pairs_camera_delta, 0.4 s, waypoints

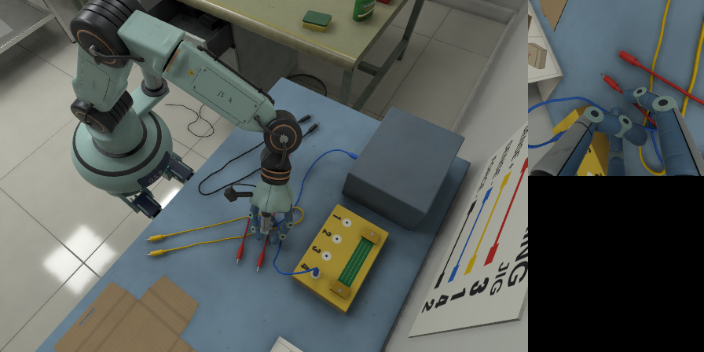R 5 142 729, -12 90 41, 27 -37 89, 28, tips 0 28 103, 17 9 146, -16 10 147. Base. Camera 744, -6 -49 -87

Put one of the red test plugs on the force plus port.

position x=-9 y=+31 z=-4 rotation rx=+0.0 ry=+0.1 rz=+0.0 grip=+1 thumb thumb_x=+0 thumb_y=+0 thumb_z=+0 index index_x=+1 index_y=+0 index_z=+0 middle middle_x=+0 middle_y=+0 middle_z=+0 | base forward=+0 left=+0 turn_left=+0.0
